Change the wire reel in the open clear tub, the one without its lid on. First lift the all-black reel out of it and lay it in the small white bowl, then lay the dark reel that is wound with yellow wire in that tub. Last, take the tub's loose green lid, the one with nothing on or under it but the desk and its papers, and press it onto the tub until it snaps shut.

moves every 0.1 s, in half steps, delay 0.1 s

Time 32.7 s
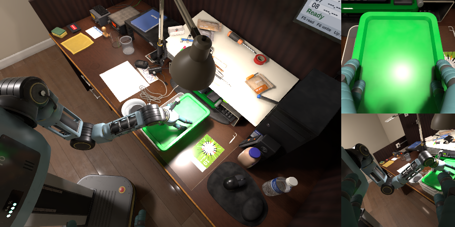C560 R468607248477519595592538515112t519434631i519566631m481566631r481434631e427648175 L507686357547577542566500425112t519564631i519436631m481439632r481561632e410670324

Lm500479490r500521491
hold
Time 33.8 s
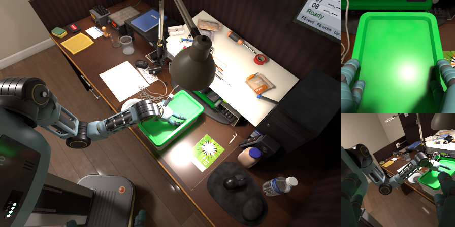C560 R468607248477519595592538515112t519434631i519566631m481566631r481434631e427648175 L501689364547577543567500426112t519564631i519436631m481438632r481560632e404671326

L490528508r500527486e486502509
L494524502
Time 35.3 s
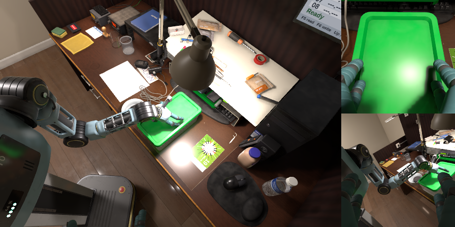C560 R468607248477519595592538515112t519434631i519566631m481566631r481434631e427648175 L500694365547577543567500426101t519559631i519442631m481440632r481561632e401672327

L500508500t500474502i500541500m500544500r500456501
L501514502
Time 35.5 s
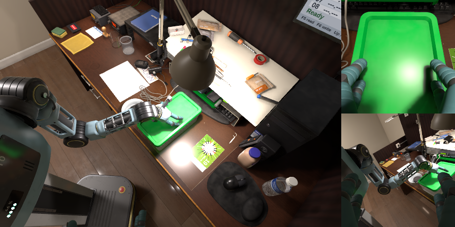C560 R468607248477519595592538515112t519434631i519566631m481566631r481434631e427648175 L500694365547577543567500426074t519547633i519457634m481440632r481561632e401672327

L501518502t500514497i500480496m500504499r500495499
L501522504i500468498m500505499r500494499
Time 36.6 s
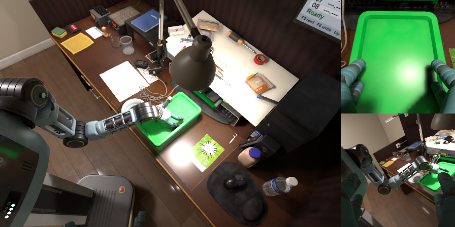C560 R468608248477519596592537515112t519434631i519566631m481566631r481434631e427648175 L500695365547578542567500426096t519556631i519444631m481439629r481560629e402672327

L495486498m500517504r500485504
Lm500518504
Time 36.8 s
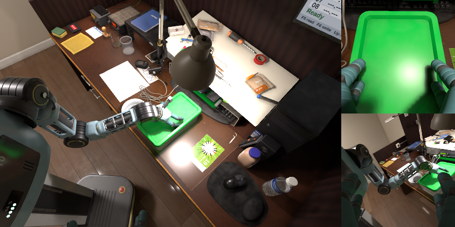C560 R468608248477519595591538515112t519434631i519566631m481566631r481434631e427648175 L500695365547578542567500426096t519556631i519444631m481439630r481560630e402672326

Lm500518504r500483504
Lm500513502
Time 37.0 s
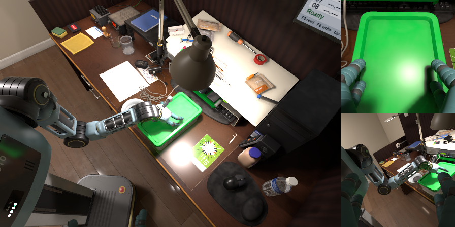C560 R468607248477519595592538515112t519434631i519566631m481566631r481434631e427648175 L500694365547578542567500426096t519556631i519444631m481448632r481551632e402672326

Lm500496499r500504499
Lm500490498r500509498
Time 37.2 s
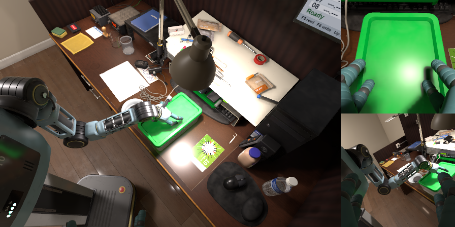C560 R468607248477519596592537515112t519434631i519566631m481566631r481434631e427648175 L499694364547577543567500426096t519556631i519444631m481455633r481545633e402672326

L498496501m500490498r500510498
L492478495
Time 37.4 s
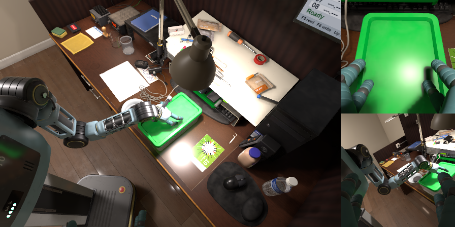C560 R468607248477519596592538515112t519434631i519566631m481566631r481434631e427648175 L500694365547578543567500426096t519556631i519444631m481448632r481552632e402672326

L485456484
L477440462e497500486
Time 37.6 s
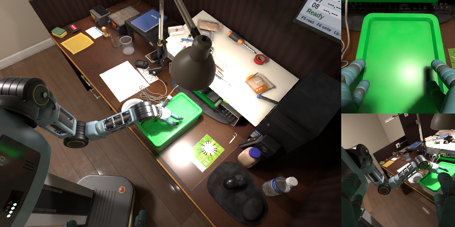C560 R468607248477519595592538515112t519434631i519566631m481566631r481434631e427648175 L499692364547577543567500426096t519556631i519444631m481445632r481555631e402672326

L469434437e491498476
L465438413e482498464
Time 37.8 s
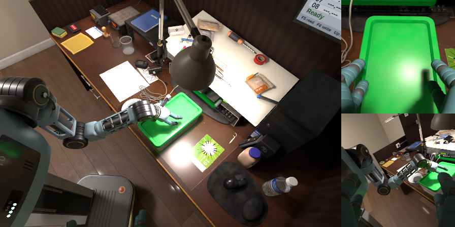C560 R468607248477519595592538515112t519434631i519566631m481566631r481434631e427648175 L497687361547577542567500426096t519556631i519444631m481445631r481556631e401672324

L460444395501500497500e478498455
L460452391e475496452
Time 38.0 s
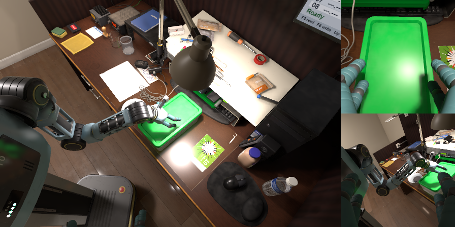C560 R468607248477519595592538515112t519434631i519566631m481566631r481434631e427648175 L495682354547577543567500426096t519556631i519444631m481445631r481556631e399671321

L462456395e479496457
L466464410e488498479
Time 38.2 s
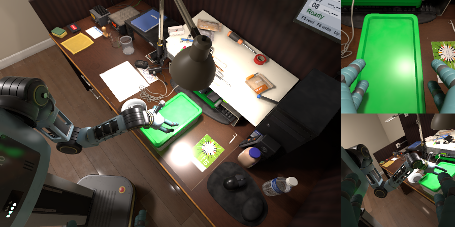C560 R468607248477519595592538515112t519434631i519566631m481566631r481434631e427648175 L492678345548576543567500426096t519556631i519444631m481445631r481556631e397671317

L473472429e496500500
L483484455e499502509
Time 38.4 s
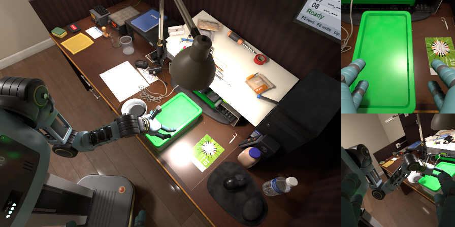C560 R468607248477519595592538515112t519434631i519566631m481566631r481434631e427648175 L489675338548576543567500426096t519556631i519444631m481445631r481556631e396671316

L490492478
hold
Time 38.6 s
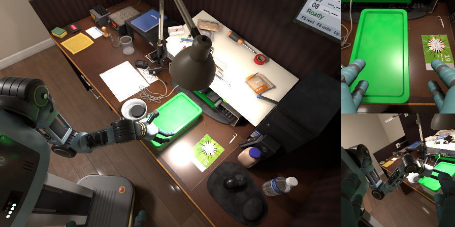C560 R468607248477519595592538515112t519434631i519566631m481566631r481434631e427648175 L488674335548576543567500426096t519556631i519444631m481445631r481556631e396671317

L497498499500500500500
hold
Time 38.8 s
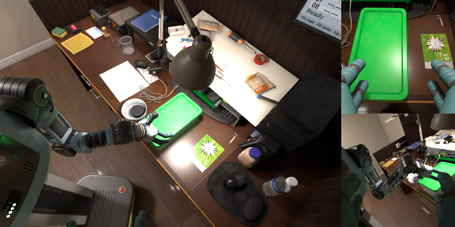C560 R468607248477519596592538515112t519434631i519566631m481566631r481434631e427648175 L488674334548577543567500426096t519556631i519444631m481445631r481556631e396671317

hold
hold
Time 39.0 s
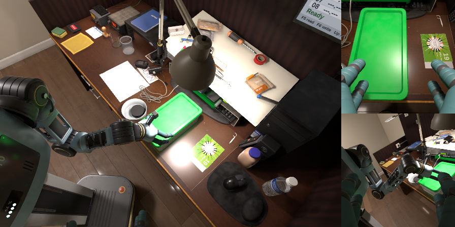C560 R468607248477519596592538515112t519434631i519566631m481566631r481434631e427648175 L488674334548576543567500426096t519556631i519444631m481445631r481556631e396671317

hold
hold
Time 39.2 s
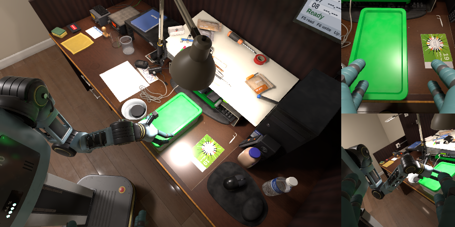C560 R468607248477519596592538515112t519434631i519566631m481566631r481434631e427648175 L488674334548576543567500426096t519556631i519444631m481445631r481556631e396671317

hold
hold
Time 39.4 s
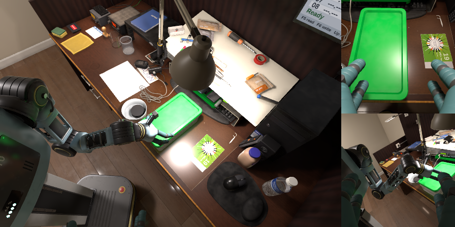C560 R468607248477519596592538515112t519434631i519566631m481566631r481434631e427648175 L488674334548576543567500426096t519556631i519444631m481445631r481556631e396671317

hold
hold
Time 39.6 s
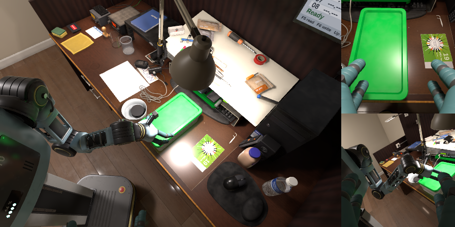C560 R468607248477519596592538515112t519434631i519566631m481566631r481434631e427648175 L488674334548576543567500426096t519556631i519444631m481445631r481556631e396671317

done
